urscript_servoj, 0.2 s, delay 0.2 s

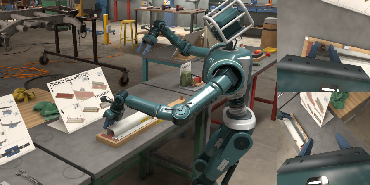R joints 85 44 -48 94 -98 91 9, 558 -193 351, 49 38 -78, 60 -80 -1, 74. L joints 54 40 -39 68 -117 74 -15, 639 327 70, 42 -23 -88, -45 -89 2, 35. Torso joints 418. Base. Camera 178 1793 816, 19 -92 -35, -98 -20 -1
servoj([1.4863, 0.7666, -0.8395, 1.6388, -1.7119, 1.5827, 0.1573]) # right
rq_move(84) # right
servoj([0.9462, 0.7050, -0.6780, 1.1908, -2.0338, 1.2896, -0.2625]) # left
rq_move(173) # left
set_torso([0.418])
set_base([0.000, 0.000, 0.0000])

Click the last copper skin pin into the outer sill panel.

servoj([1.4859, 0.7677, -0.8390, 1.6401, -1.7116, 1.5826, 0.1576]) # right
servoj([0.9687, 0.7161, -0.6781, 1.2365, -2.0289, 1.3319, -0.2281]) # left
set_base([0.000, 0.000, 0.0003])
